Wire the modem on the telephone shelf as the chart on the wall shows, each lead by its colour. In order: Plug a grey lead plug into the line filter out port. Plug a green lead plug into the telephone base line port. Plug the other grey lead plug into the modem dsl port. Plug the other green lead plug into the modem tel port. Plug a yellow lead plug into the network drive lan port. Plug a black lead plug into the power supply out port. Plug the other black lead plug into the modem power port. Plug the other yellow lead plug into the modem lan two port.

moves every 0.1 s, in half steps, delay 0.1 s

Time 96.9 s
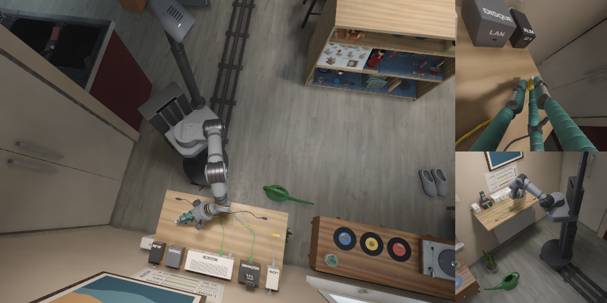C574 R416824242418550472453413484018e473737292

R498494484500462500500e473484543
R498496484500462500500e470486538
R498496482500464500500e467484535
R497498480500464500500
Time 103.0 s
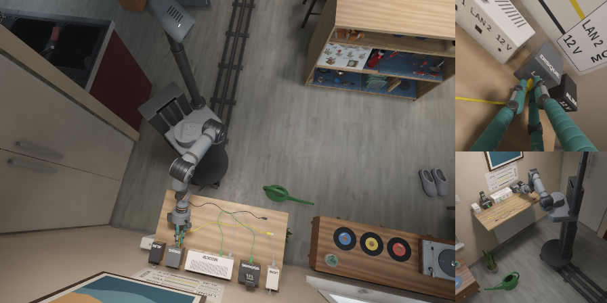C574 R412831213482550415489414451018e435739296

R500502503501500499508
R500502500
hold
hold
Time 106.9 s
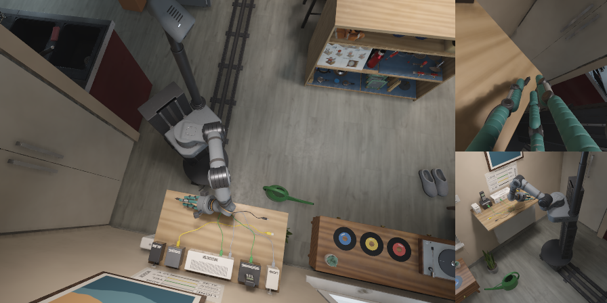C574 R418828269414550515451413508030e476740287

R492512503
R496506502
hold
hold
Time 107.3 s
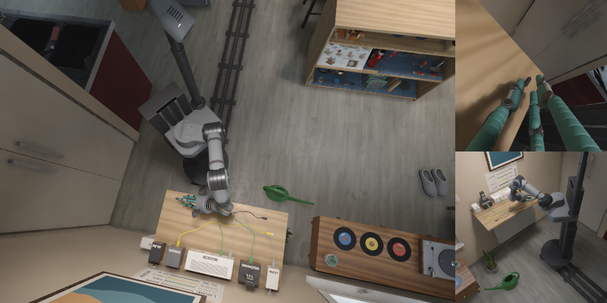C574 R415831270414550515451413509030e474742285

hold
R497500500500502500500
R492500500500504500500
R484500502501508499500
R480502503501510499500
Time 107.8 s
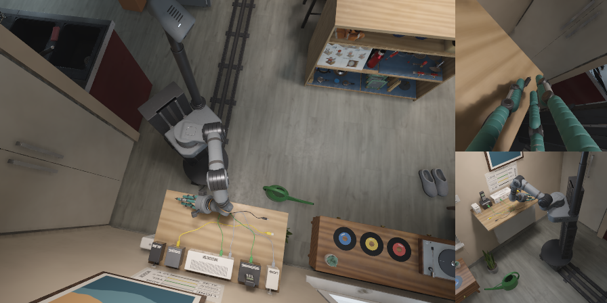C574 R415831270415550516451413509030e474742285

R475506504500510500500
R476512505500508500500
R483516503
R493518502
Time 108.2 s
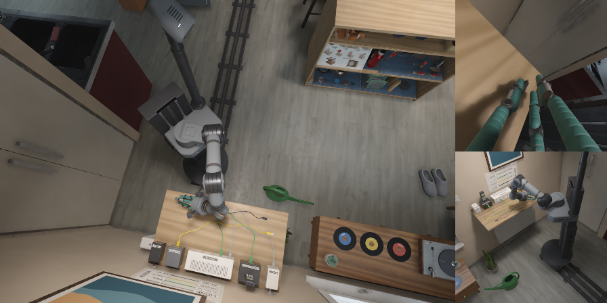C574 R410832271416550522451413512030e469743282

R497518500500500500500
R500514500
R500510500
R500506500500500500470
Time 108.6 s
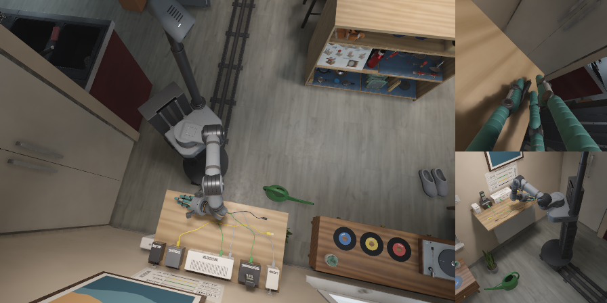C574 R409836271417550523452413512030e469746280

R500506500
R500508500
R500506500
R500504500
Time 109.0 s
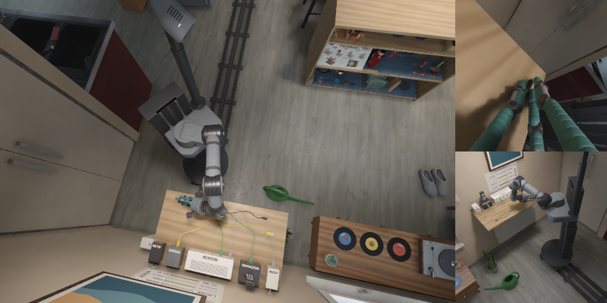C574 R409837271416550523452413512017e469747279

hold
hold
hold
hold
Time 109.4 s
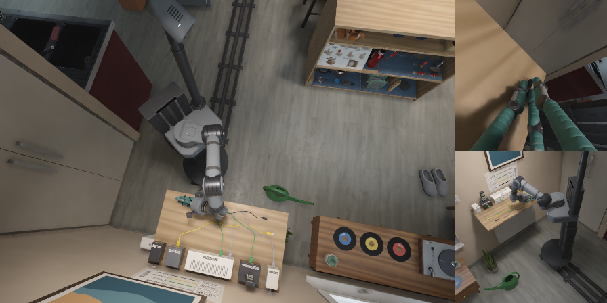C574 R409837271416550523452413512015e469747279

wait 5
R500494500e499494513
R499484499499498499500
R497468494500490500500
R495460490501482501500
R492462485501476501500
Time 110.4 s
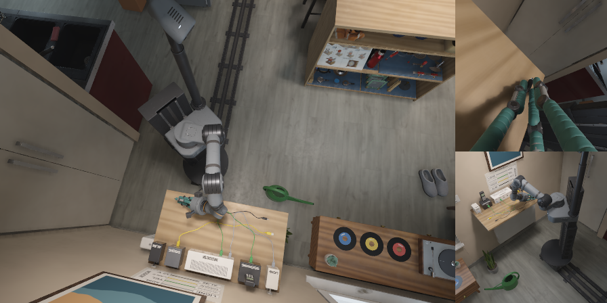C574 R409834271416550520451414511015e469744283

R492468479499470501500
R491474475499466501500
R489480473500464500500
R486484474500462500500
